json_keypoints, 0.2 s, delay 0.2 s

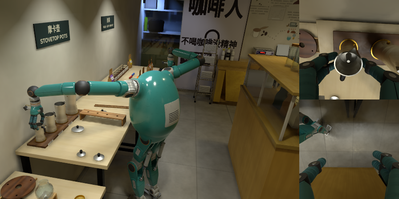R 195 -491 1107, -1 0 -100, 58 -82 0, 100, tips 0 -60 145, 12 58 146, -12 58 147. L 305 745 974, 0 1 -100, 53 -85 -1, 46, tips 0 31 145, 12 -31 146, -12 -31 146. Base. Camera -1048 1248 1734, 60 -70 -39, -75 -66 5
{"right": {"points": [196.9, -490.9, 1226.9, 160.6, -442.2, 1107.2, 230.0, -540.7, 1106.7], "thumb": [0.0, -59.5, 145.3], "index": [11.5, 58.1, 146.4], "middle": [-11.5, 58.0, 146.6]}, "left": {"points": [305.4, 743.8, 1094.5, 322.4, 717.3, 974.2, 287.9, 773.0, 974.8], "thumb": [0.0, 31.3, 144.8], "index": [11.5, -31.4, 146.1], "middle": [-11.5, -31.2, 146.3]}, "base": [0.0, 0.0, 0.000]}

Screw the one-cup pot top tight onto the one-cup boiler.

{"right": {"points": [197.5, -489.7, 1227.5, 160.9, -440.9, 1107.7, 230.7, -539.8, 1107.3], "thumb": [0.0, -60.1, 145.7], "index": [11.5, 57.9, 146.3], "middle": [-11.5, 58.5, 146.5]}, "left": {"points": [305.9, 743.9, 1088.4, 296.5, 720.2, 968.4, 314.7, 767.6, 968.4], "thumb": [0.0, 7.2, 137.3], "index": [11.5, -12.3, 141.3], "middle": [-11.5, -11.2, 141.6]}}
